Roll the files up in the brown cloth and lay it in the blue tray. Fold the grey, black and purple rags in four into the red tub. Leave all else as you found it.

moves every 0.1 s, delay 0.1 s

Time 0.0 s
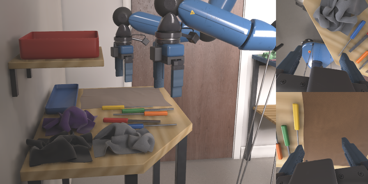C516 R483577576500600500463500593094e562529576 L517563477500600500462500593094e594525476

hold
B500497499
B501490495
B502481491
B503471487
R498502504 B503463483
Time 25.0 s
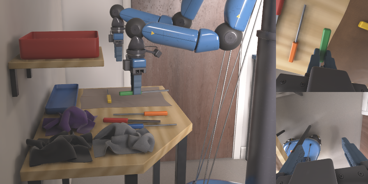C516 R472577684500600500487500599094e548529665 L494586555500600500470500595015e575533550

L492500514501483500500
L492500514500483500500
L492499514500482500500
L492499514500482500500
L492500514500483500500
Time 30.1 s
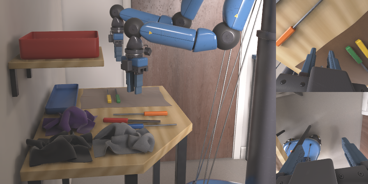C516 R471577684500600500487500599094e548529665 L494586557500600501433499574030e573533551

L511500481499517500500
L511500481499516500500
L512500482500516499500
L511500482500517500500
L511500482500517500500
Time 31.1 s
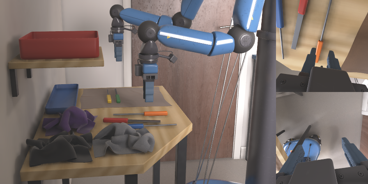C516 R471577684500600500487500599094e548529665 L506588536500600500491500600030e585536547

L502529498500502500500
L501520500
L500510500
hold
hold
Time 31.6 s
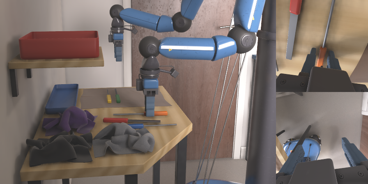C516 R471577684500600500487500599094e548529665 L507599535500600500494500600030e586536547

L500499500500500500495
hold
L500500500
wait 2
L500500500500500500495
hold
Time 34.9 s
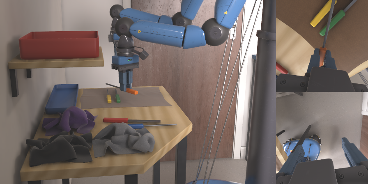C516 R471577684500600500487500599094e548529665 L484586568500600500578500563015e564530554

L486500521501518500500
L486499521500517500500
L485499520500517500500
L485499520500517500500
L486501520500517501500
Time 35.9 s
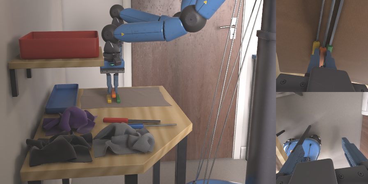C516 R471577684500600500487500599094e548529665 L471595586501600500599499513015e546519564

L501502499500500501510
L501500500500500500509
hold
hold
hold
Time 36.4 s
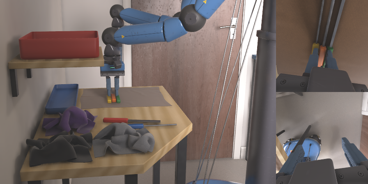C516 R472577684500600500487500599094e548529665 L471596586500600501599500513025e546519564

hold
hold
hold
L500491499
L500482499
L501473498500499500500
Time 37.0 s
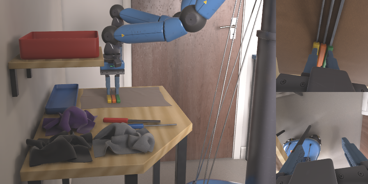C516 R471577684500600500487500599094e548529665 L471594586500600501599500513024e546519564

L502468495499497500503
L505476485499492500500
L508487475500487500500
L510495471500484500500
L509499469500483500500
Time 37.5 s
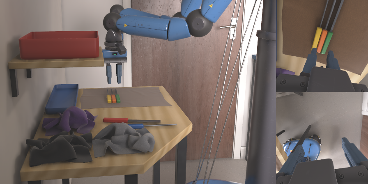C516 R471577684500600500487500599094e548529665 L474582578499600500596500528027e551523560

L509500469500483499500
L510500470500483499500
L510500470500483500500
L510500470500483500500
L509500470500483500500
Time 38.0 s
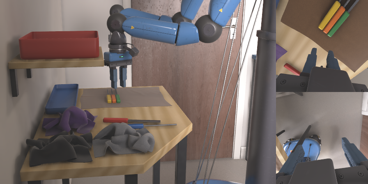C516 R471577684500600500487500599094e548529665 L479582561500600501582500558027e558527553

L509500469499483500500
L509500469499484500500
L510500469500484500500
L510500470500483500500
L509500470500483500500
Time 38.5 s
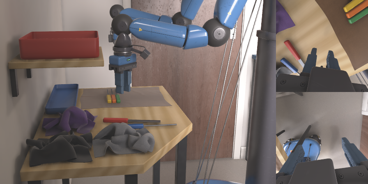C516 R471577684500600500487500599094e548529665 L484582544500600501559500581027e564530548

L509500470500483500500
L510500470500483499500
L510500469500484499500
L509500469499484500500
L509500470499483500500
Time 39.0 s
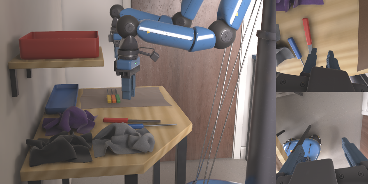C516 R471577684500600500487500599094e548529665 L489582527500600501530499595027e567531543

L509499470500483500500
L509499470500483500500
L509501470499484500500
L508509473499486500500
L507519478500488500500
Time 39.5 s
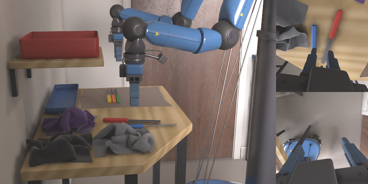C516 R471577684500600500487500599094e548529665 L494583510500600500498500600027e569531539

L504529488500493500500
L501533497
L500529500
L500520500
L500510500
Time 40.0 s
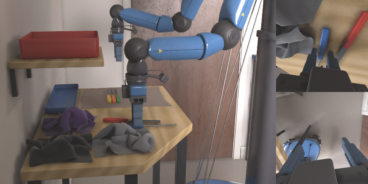C516 R471577684500600500487500599094e548529665 L496598505500600500489500599027e569531537

hold
hold
L501500501500500500495
hold
hold
L500499500
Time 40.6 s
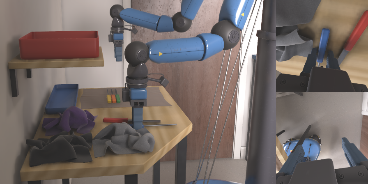C516 R471577684500600500487500599094e548529665 L496600506500600500489500599027e569531537

hold
L500500500500500500495
hold
L500499500500500500495
hold
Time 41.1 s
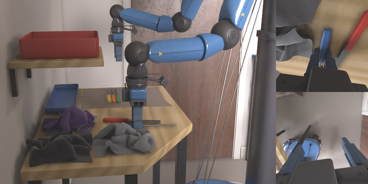C516 R471577684500600500487500599094e548529665 L496600506500600500489500599017e569531537

hold
hold
L500500500500500500495
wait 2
L501491500
L501481500
L500471501
L499465504500502500500
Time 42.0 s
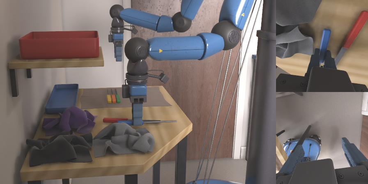C516 R471577684500600500487500599094e548529665 L496596506500600500489500599015e570531537

L495471516500507500500
L491483528500513500500
L489492535500516499500
L489498538500518500500
L489500538501518500500
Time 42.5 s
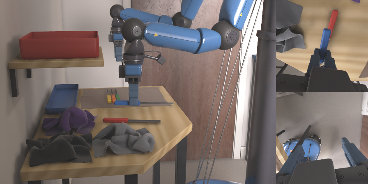C516 R471577684500600500487500599094e548529665 L493583516500600500507500600015e569531540

L489500538501518500500
L488499538500518500500
L489499538500517500500
L489499538501517500500
L489500538501518500500
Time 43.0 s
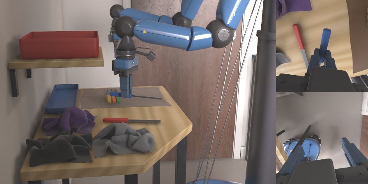C516 R471577684500600500487500599094e548529665 L486583538500600500540500592015e565531546

L488500538500518501500
L488500538500517501500
L489499538501517500500
L489499538501518500500
L489499538500518500500
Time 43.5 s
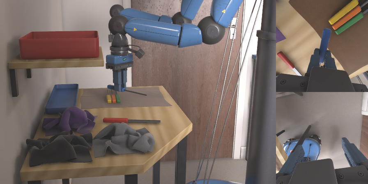C516 R471577684500600500487500599094e548529665 L480583559500600500569500573015e559528552

L489499538500518500500
L489499538500518500500
L488500538501517500500
L488499538501517500500
L489499538500518501500
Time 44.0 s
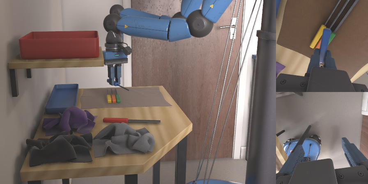C516 R471577684500600500487500599094e548529665 L473583581501600500589500545015e550522561

L490501537500518501500
L490505535501516500500
L492517526501512500500
L495528515500507500500
L498528506
